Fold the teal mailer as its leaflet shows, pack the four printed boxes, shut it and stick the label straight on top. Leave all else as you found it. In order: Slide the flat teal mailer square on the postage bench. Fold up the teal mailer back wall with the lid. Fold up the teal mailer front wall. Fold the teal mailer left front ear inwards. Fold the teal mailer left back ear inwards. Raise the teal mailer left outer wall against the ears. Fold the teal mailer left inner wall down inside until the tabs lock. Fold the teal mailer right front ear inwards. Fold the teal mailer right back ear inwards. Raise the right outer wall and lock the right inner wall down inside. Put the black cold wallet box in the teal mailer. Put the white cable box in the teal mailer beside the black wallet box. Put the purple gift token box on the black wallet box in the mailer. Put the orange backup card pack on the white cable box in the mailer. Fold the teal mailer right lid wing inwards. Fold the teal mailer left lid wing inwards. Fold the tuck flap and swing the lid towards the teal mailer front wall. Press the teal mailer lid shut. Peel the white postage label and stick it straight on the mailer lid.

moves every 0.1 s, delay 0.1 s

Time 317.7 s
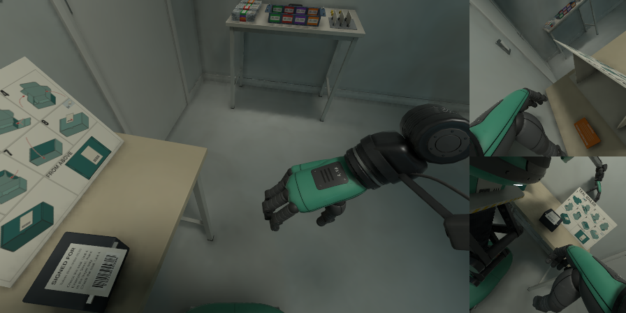C550 R526590285498600500400498495068t515505625i521588625m504587625r487588622l473587610e623544247 L319570307501600501481501402096t515512623i521395625m504394625r487393622l472397603e371521226 E500542

L501555504e499516501
L501552503
L502548501
L503545500501500500500
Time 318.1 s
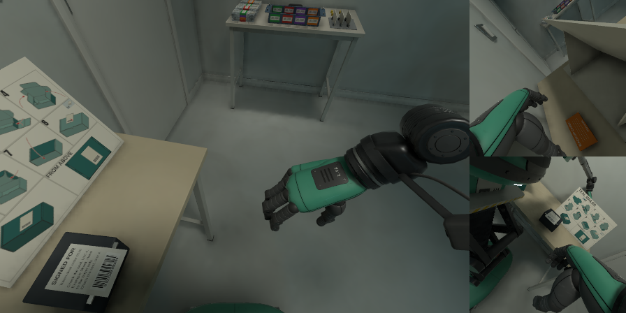C550 R526590285498600500400498495068t515505625i521588625m504587625r487588622l473587610e623544247 L320593308501600501481501402096t515512623i521395625m504394625r487393622l472397603e370529228 E500542

L505542499
L505538499
L503524499
hold
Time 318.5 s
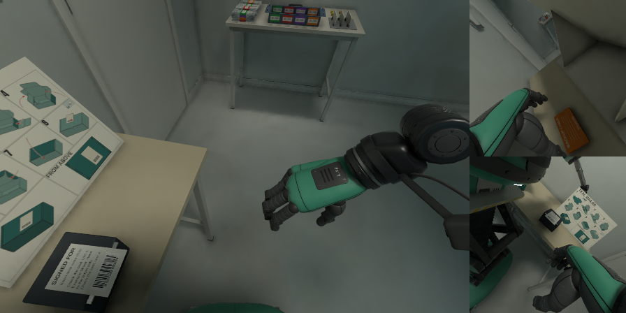C550 R526590285498600500400498495068t515505625i521588625m504587625r487588622l473587610e623544247 L322608308501600502481502402096t515512623i521395625m504394625r487393622l472397603e370534229 E500542

hold
hold
hold
L505510499500499500500
